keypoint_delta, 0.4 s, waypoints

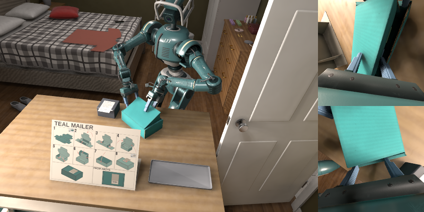R -116 887 1153, 25 93 -27, -75 1 -67, 75. L -6 863 1062, -38 85 -36, 62 53 58, 51. Base. Camera 973, 4 61 79, 100 -7 0

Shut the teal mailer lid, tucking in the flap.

R505515502496504506491502499 L491494490518505517518524517 B500500500
